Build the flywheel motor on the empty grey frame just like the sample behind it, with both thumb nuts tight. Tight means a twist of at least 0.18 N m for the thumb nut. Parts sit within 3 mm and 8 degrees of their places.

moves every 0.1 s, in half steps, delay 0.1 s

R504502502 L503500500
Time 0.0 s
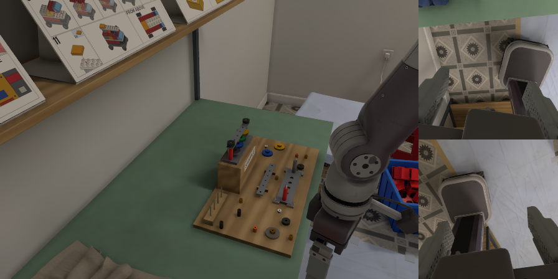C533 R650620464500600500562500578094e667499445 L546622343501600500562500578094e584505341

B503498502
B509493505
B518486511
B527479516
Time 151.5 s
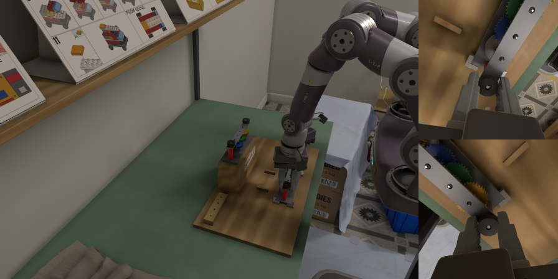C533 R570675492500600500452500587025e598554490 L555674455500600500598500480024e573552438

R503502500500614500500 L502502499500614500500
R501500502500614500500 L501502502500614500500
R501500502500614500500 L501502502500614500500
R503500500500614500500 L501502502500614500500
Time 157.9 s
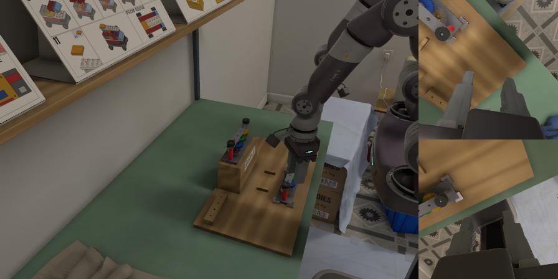C533 R586647509500600501562499578037e624534497 L554647431501600500520500402036e588532414

hold
hold
hold
hold
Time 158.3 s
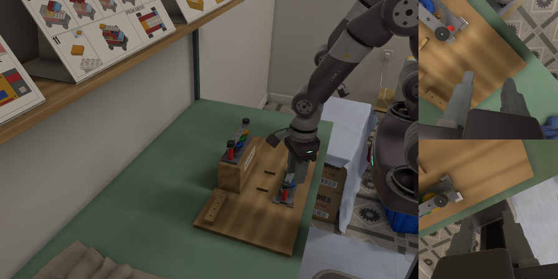C533 R586647509500600501562499578037e624534497 L554647431501600500520500402036e588532414

hold
hold
hold
hold
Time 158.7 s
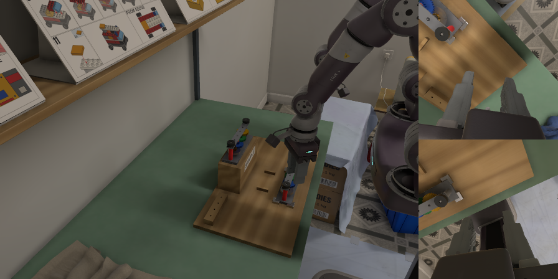C533 R586647509500600501562499578037e624534497 L554647431501600500520500402036e588532414

done
